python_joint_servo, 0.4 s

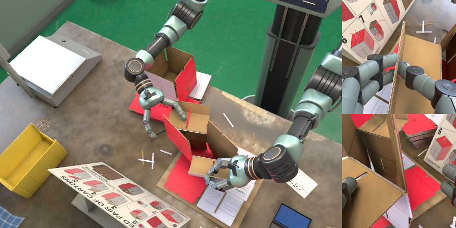R joints 12 21 79 87 -71 17, 574 -187 201, 40 84 -36, 87 -47 -12, 104, tips 0 -61 146, 12 60 147, -12 60 147. L joints 36 -5 67 38 -82 31, 665 36 232, 28 -68 -68, -90 -43 6, 0, tips 0 5 145, 12 -8 145, -12 -8 146. Torso joints 893. Base. Camera 943 203 1151, -37 -36 -85, -55 83 -12
right.servo_j([0.210, 0.363, 1.379, 1.521, -1.232, 0.302])
right.gripper.move(0.104)
right.move_thumb(0.000, -0.061, 0.146)
right.move_index(0.012, 0.060, 0.147)
right.move_middle(-0.012, 0.060, 0.147)
left.servo_j([0.632, -0.091, 1.164, 0.661, -1.429, 0.534])
left.gripper.move(0.000)
left.move_thumb(0.000, 0.005, 0.145)
left.move_index(0.012, -0.008, 0.145)
left.move_middle(-0.012, -0.008, 0.146)
torso.move(0.893)
base.move(0.000, 0.000, 0.000)

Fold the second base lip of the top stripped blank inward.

right.servo_j([0.237, 0.297, 1.359, 1.474, -1.331, 0.299])
right.move_thumb(0.000, -0.062, 0.146)
left.servo_j([0.604, -0.062, 1.226, 0.672, -1.437, 0.715])
left.move_thumb(0.000, -0.022, 0.128)
left.move_index(0.012, 0.019, 0.128)
left.move_middle(-0.012, 0.016, 0.132)
